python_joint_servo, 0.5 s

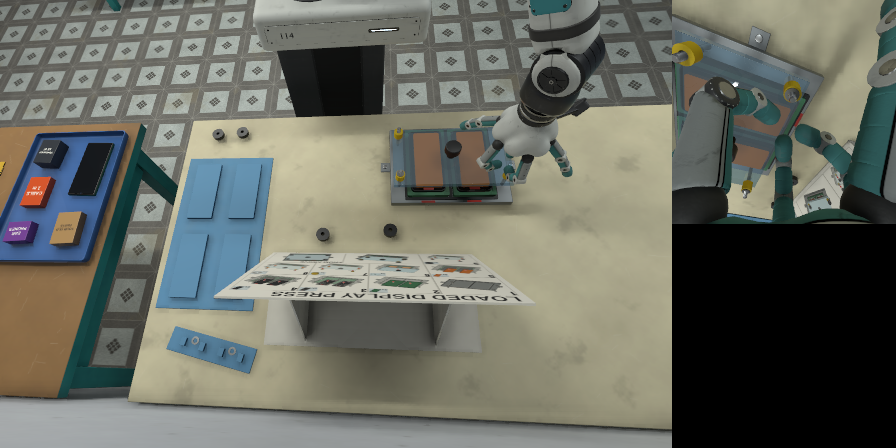R joints -51 35 114 0 31 84, 357 376 94, 0 0 -100, 84 -54 0, 22, tips 0 -19 132, 106 -35 135, 11 15 132, -11 15 132, -108 -35 133. Torso joints 780. Base. Camera 760 110 739, -39 -10 -92, -3 99 -10
arm.servo_j([-0.899, 0.613, 1.988, 0.006, 0.538, 1.466])
arm.gripper.move(0.022)
arm.move_thumb(0.000, -0.019, 0.132)
arm.move_index(0.106, -0.035, 0.135)
arm.move_middle(0.011, 0.015, 0.132)
arm.move_ring(-0.011, 0.015, 0.132)
arm.move_little(-0.108, -0.035, 0.133)
torso.move(0.780)
base.move(0.000, 0.000, 0.000)

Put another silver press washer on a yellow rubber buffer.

arm.servo_j([-0.742, 0.445, 2.207, 0.009, 0.491, 1.662])
arm.gripper.move(0.023)
arm.move_index(0.113, -0.036, 0.130)
arm.move_middle(0.011, 0.016, 0.132)
arm.move_little(-0.112, -0.037, 0.129)
